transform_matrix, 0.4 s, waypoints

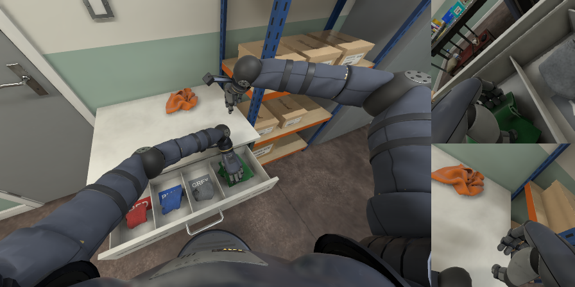R 598 -105 982, 0 0 -100, 100 1 0, 24, tips 15 27 124, 21 66 125, 4 67 125, -13 67 121, -28 68 110. L 427 -98 711, -1 -4 -100, 94 35 -2, 54, tips 15 -13 124, 21 -81 125, 4 -82 125, -12 -82 121, -28 -84 110. Base. Head -5 52. Camera 125 -7 1356, 61 -5 -79, -9 -100 0
right matrix: -0.009 1.000 -0.003 0.598 1.000 0.009 0.001 -0.105 0.001 -0.003 -1.000 0.982; gripper: 0.024; thumb: 0.015 0.027 0.124; index: 0.021 0.066 0.125; middle: 0.004 0.067 0.125; ring: -0.013 0.067 0.121; little: -0.028 0.068 0.110
left matrix: -0.352 0.936 -0.008 0.427 0.935 0.352 -0.037 -0.098 -0.032 -0.021 -0.999 0.711; gripper: 0.054; thumb: 0.015 -0.013 0.124; index: 0.021 -0.081 0.125; middle: 0.004 -0.082 0.125; ring: -0.012 -0.082 0.121; little: -0.028 -0.084 0.110
base: 0.000 0.000 0.000
head: -0.088 0.907

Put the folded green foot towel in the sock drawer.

right middle: 0.004 0.066 0.125; little: -0.028 0.068 0.109
left matrix: -0.709 0.705 -0.003 0.425 0.705 0.709 -0.002 -0.083 0.001 -0.003 -1.000 0.775; thumb: 0.015 -0.013 0.125; index: 0.021 -0.082 0.125; middle: 0.005 -0.081 0.125
head: -0.086 0.907
